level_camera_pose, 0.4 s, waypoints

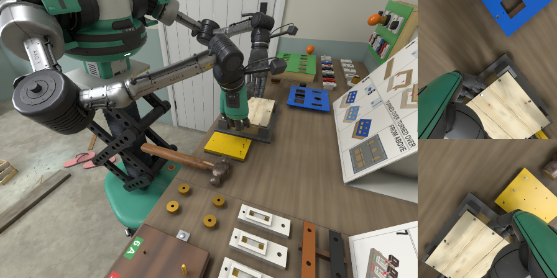R 110 290 519, 38 44 81, -9 89 -44, 96, tips 15 -12 123, 21 105 124, 4 107 125, -13 102 121, -28 103 103. L 165 291 654, -30 44 -85, -26 -89 -37, 96, tips 15 12 123, 21 -105 124, 4 -107 125, -12 -102 122, -26 -95 106. Base. Camera 1185, -1 62 78, 100 2 0
R527573380538544581491589456096t500500500i500500500m500500500r500500500l500500500 L541573414470544415474411463096t500500500i500500500m500500500r500500500l500500500 B500500500

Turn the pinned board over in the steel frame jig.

R528572381539543581492590456089t500501500i500497500m500496501l500502499 L540573412470543415474411463090i501504501m500503501r499501500l500497499
